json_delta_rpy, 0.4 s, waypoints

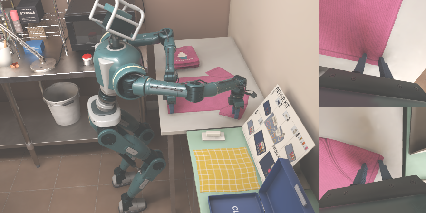R 581 -314 814, -1 -1 -100, -22 -97 1, 34. L 267 -148 814, 0 1 -100, -23 -97 -1, 35. Base. Camera -167 -1572 1973, 20 77 -61, 96 -29 -5

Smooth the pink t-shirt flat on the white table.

{"right": {"position": {"x": 0.0, "y": 0.0, "z": -8.0}, "rotation": {"roll": -0.2, "pitch": -0.4, "yaw": 0.1}}, "left": {"position": {"x": 1.3, "y": 0.4, "z": -3.9}, "rotation": {"roll": -0.5, "pitch": 0.7, "yaw": -0.3}, "grip": 0.31}, "base": {"forward": -0.2, "left": -0.1, "turn_left": 0.0}}
